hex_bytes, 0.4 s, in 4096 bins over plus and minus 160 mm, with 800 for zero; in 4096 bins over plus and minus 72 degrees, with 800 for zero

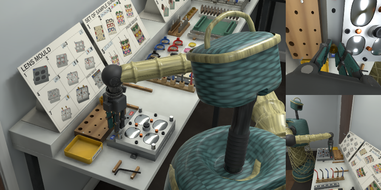R -112 1036 1225, 0 100 0, 75 0 -66, 23. Base. Camera 1115, 0 59 81, 100 1 0

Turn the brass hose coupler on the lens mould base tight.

8008008008027F7807AFF800800800
